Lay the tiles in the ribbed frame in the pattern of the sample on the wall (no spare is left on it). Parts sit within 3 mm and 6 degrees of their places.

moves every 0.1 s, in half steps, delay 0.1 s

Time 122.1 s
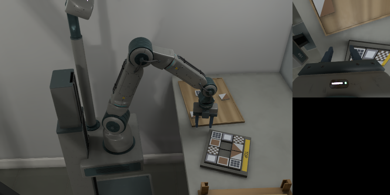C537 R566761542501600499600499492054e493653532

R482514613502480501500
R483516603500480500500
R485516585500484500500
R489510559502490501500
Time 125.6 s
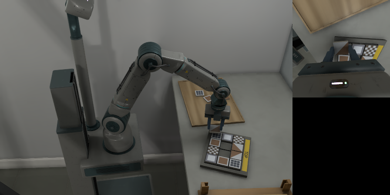C537 R580760530500600500598500481046e502657529

R543512409498518499500
R530508436498512499500
R517504461500508500500
R508500484
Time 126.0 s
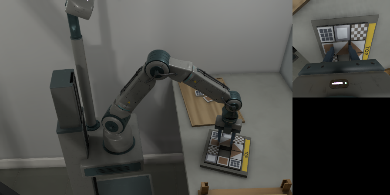C537 R588762513500600499595500470046e510662522

hold
hold
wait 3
R500506500
R500512500
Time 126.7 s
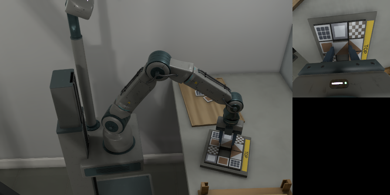C537 R589762512500600499595500469046e511663522

R500516500
R500514500
R500510500
R500506500
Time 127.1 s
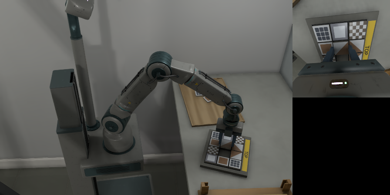C537 R589765512500600499595500469046e512664521

hold
hold
hold
R498500499500500500510
R498500499500500500508
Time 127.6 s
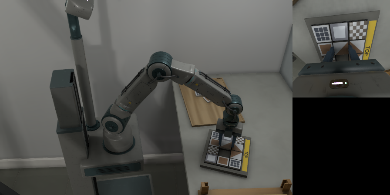C537 R589765512500600499595499469046e512664521

R500502500
hold
R500500500
R500494500
R501488503
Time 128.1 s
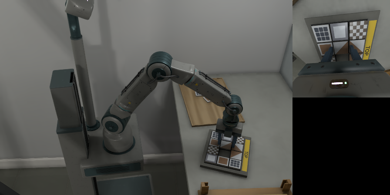C537 R589765512500600499595499469054e512664521

R501482510500502500500
R504480524500508500500
R510480553500516500500
R517484583500526500500
